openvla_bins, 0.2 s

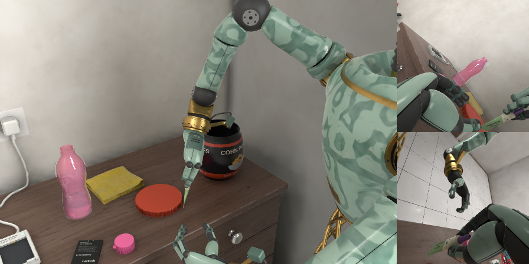R -24 112 839, -24 82 51, -8 51 -86, 6, tips 13 25 104, 13 51 106, 6 37 55. L -7 205 766, -13 -58 80, 99 -11 8, 32, tips 13 -17 105, 18 -61 106, 4 -61 105. Camera 599, 0 -89 -46

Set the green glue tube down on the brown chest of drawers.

128 127 134 137 144 161 0 128 128 128 128 128 128 128 128 128 128 127 128 128 128 128 101 128 128 128 128 128 128 128 128 128
